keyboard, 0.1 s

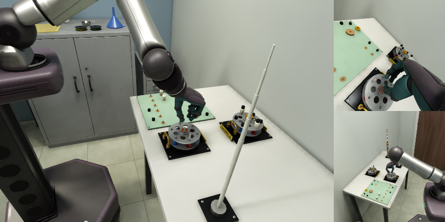R 80 393 531, 0 100 0, 88 0 47, 15, tips 14 32 124, 24 63 125, 5 60 123, -10 41 60, -22 40 54. Base. Camera 486, 2 57 82, 100 -4 0

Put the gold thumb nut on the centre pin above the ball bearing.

> d5 r1 w23 e2 z17 middle 0 1 0 ring 0 1 0
